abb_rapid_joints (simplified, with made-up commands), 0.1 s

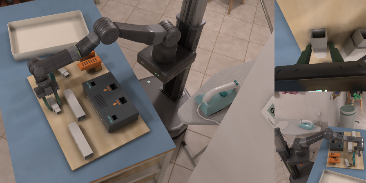R joints 12 72 24 30 87 82, 790 -101 31, 6 50 -87, -99 12 0, 46. Torso joints 422. Base. Camera 1113 742 1278, -45 -40 -80, -72 69 6
MoveAbsJ [12.2,71.7,24.2,30.0,87.4,82.3], v10, fine, tool0;
g_MoveTo 46.5;
Set_torso [421.5];
Set_base [0.0,0.0,0.0];

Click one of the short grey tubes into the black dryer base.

MoveAbsJ [12.2,71.7,24.1,30.0,87.5,82.3], v10, fine, tool0;
g_MoveTo 6.5;
Set_base [-0.3,-0.1,0.0];
